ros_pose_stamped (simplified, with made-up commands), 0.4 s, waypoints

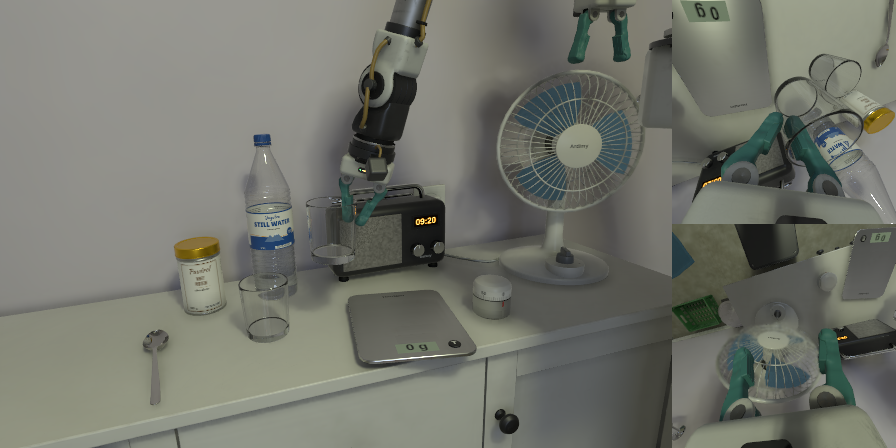R 338 47 415, 0 0 -100, 0 100 0, 72. L 382 441 195, 17 23 -96, 47 83 28, 3. Camera -238 641 360, 93 -25 -26, -28 -96 -5
right_pose: {position: {x: 0.3377, y: 0.0470, z: 0.4149}, orientation: {x: 0.000, y: -1.000, z: 0.001, w: 0.001}}
right_gripper: {position: 0.0720}
left_pose: {position: {x: 0.3817, y: 0.4405, z: 0.1949}, orientation: {x: 0.255, y: 0.956, z: 0.133, w: 0.054}}
left_gripper: {position: 0.0033}

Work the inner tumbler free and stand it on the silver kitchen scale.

right_pose: {position: {x: 0.3375, y: 0.0474, z: 0.4150}, orientation: {x: 0.000, y: -1.000, z: 0.001, w: 0.000}}
left_pose: {position: {x: 0.3592, y: 0.3554, z: 0.1492}, orientation: {x: 0.255, y: 0.957, z: 0.132, w: 0.053}}
left_gripper: {position: 0.0000}
